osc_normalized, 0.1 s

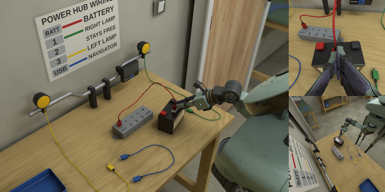R 588 -184 976, 77 24 -59, 25 -97 -7, 0. Camera 19 647 1823, 54 -57 -62, -72 -69 0

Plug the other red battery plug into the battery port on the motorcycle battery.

[0.000, 0.000, 0.051, 0.000, 0.000, 0.000, 0.72]
